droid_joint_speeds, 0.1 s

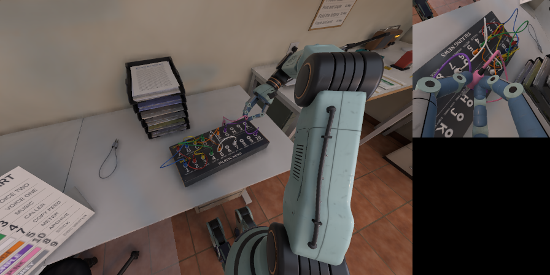R joints 34 32 73 36 102 -67, 433 -147 964, -17 71 -69, 91 38 17, 6, tips 0 -22 146, 4 2 146, -6 1 147. Torso joints 150. Base. Camera 53 185 1394, 58 -21 -79, -34 -94 0

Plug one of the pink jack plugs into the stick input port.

[-0.06, 0.70, -0.16, 0.05, 0.16, -0.03, 0.89, 0.000, 0.000, 0.000, 0.000, 0.000, 0.000, -0.010, 0.004, 0.010, 0.000, 0.000, 0.000, 0.00]
